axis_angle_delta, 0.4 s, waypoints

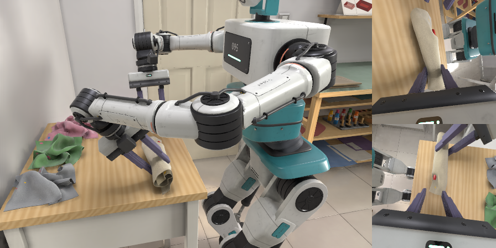R 398 -34 905, -5 32 -95, 100 1 -4, 52. L 408 144 855, -59 -18 -78, -80 -1 60, 42. Base. Camera 471 789 1270, -19 -89 -41, -98 21 0

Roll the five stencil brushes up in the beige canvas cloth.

right position: -1.9 -1.4 -0.8; rotation: 0.84 -0.55 -0.04 1.9; gripper: 4.7
left position: -2.2 0.0 -0.6; rotation: -0.09 0.99 -0.06 0.8; gripper: 4.0
base: 0.0 0.0 0.0
